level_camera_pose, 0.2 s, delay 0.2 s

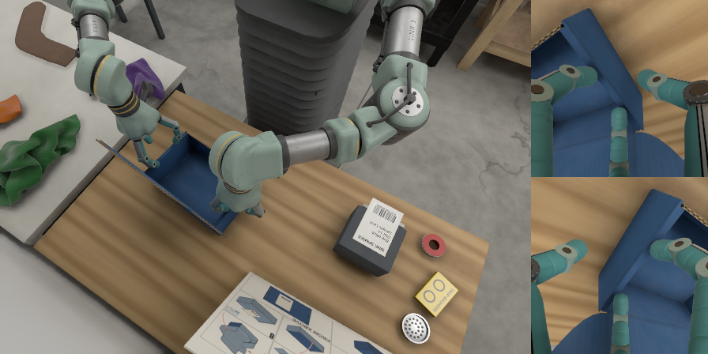R -277 643 389, 13 99 -5, 80 -13 -59, 71, tips 0 -43 147, 36 21 146, -39 25 147. L -69 641 237, -10 99 7, 80 13 -59, 46, tips 0 28 147, 29 -16 147, -27 -16 147. Base. Camera 731, -1 90 43, 100 1 0
R431661347513599495580487441071t500500500i500500500m500500500 L483660309490599507580513441046t500500500i500500500m500500500 B500500500

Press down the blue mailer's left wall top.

R430660347511599495580489441070t500499500i504502504m505493499 L485655308483598510582520447013t500485500i483510500m515509500
